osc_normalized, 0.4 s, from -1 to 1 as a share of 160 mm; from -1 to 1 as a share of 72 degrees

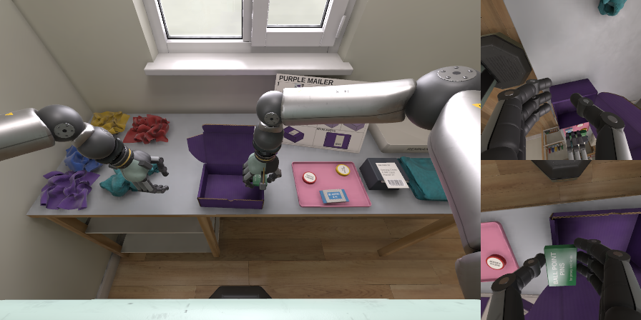R 507 -67 885, 7 1 -100, 2 100 1, 45, tips 0 -32 145, 23 29 146, 0 31 146, -23 31 146. L 491 260 908, 15 -35 -93, 95 -20 23, 29, tips 0 24 145, 23 -23 147, 0 -23 147, -23 -23 147. Base. Head 0 52. Camera 130 2 1480, 61 0 -79, 0 -100 0

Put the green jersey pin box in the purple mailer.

[0.038, 0.562, -0.042, -0.010, 0.033, -0.007, 0.51, 0.000, 0.000, 0.000, 0.000, 0.000, 0.000, 0.000, 0.000, 0.000, 0.000, 0.000, 0.000, 0.000, 0.000, 0.000, 0.000, 0.000, 0.000, 0.53, 0.000, 0.000, 0.000, 0.000, 0.000, 0.000, 0.000, 0.000, 0.000, 0.000, 0.000, 0.000, 0.000, 0.000, 0.000, 0.000, 0.000]
